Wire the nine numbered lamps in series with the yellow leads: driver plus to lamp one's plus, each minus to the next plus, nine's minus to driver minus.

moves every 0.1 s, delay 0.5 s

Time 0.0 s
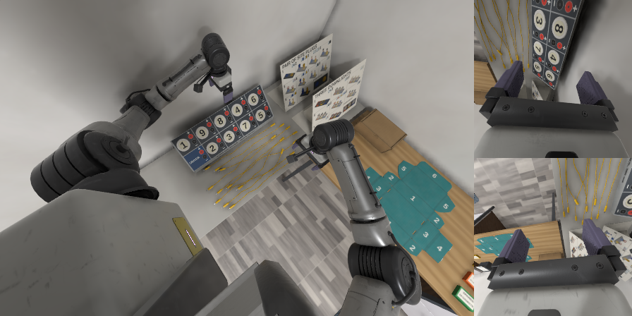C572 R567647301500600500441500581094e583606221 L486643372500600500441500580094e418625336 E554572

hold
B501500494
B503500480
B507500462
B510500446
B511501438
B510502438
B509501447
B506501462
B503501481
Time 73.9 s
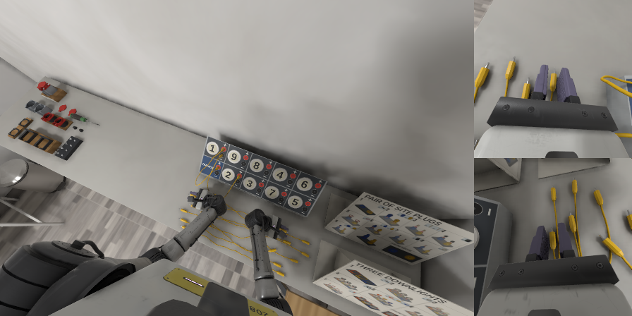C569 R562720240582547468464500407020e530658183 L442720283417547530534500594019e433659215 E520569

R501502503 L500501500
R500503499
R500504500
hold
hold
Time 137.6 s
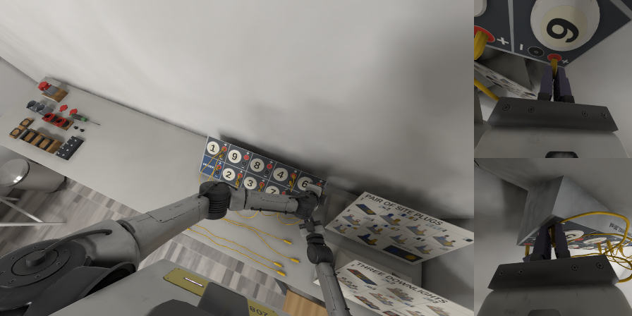C569 R587710261503545589414547479011e581645151 L594683284567559544504437578007e484638268 E520569

hold
L503512512500498503500
L502512513
L501513513
L500513513501497503500
hold
L500514514500498504500
hold
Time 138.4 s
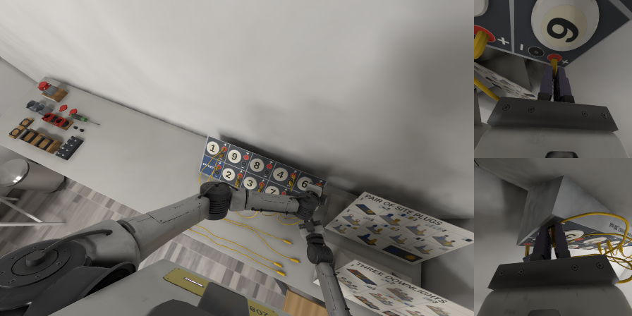C569 R587710261503545589414547479011e581645151 L594683284565561545504438578007e484638268 E520569

hold
hold
L500510510
hold
L501509509
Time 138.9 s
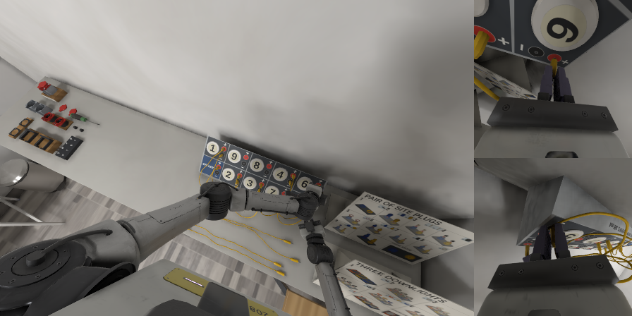C569 R587710261502545589414547478011e581645151 L594683285564562546505438578007e484638268 E520569

L502505506500500500500
L503501503500501498500
L503500503500501498500
hold
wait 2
R502499502501500500510 L503501502501500500512
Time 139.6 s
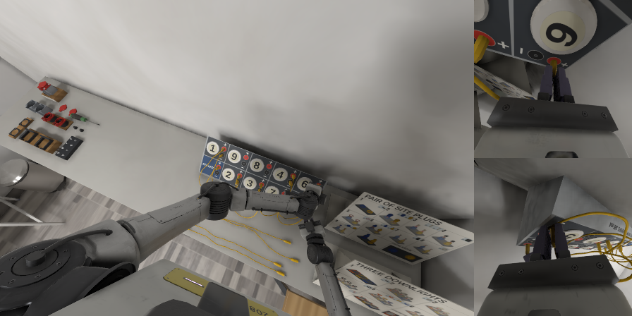C569 R587710261502546589414547478011e581645151 L594683285565561545504438578007e484638268 E520569

R502499502501500500509
hold
hold
hold
hold
R499501500
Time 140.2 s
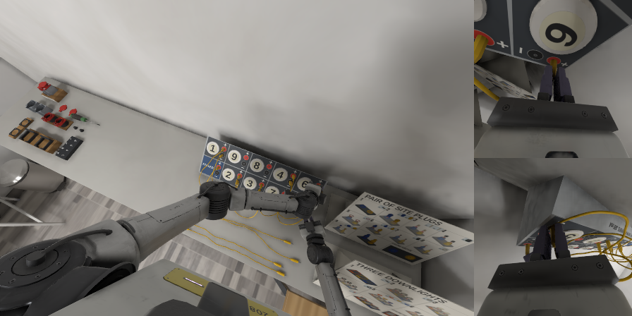C569 R587710261502545589414546478012e582645151 L594683285566560545504437578007e484638268 E520569

hold
L500500500
hold
hold
R497498496 L495497498e494500505
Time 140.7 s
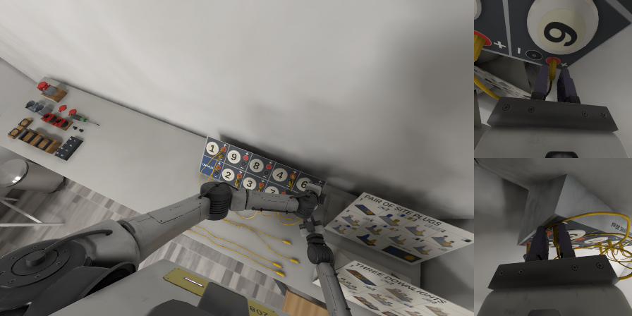C569 R587709261502545589414547479020e581645151 L594684286566560545504437578019e484638268 E520569

R494494490 L489493496
R487490482498500498500 L479486492500500501500
R484486477496500497500 L470481488499499503500
R483487478492500495500 L462476485499498507500
R487488482489499492500 L458474485499498512500
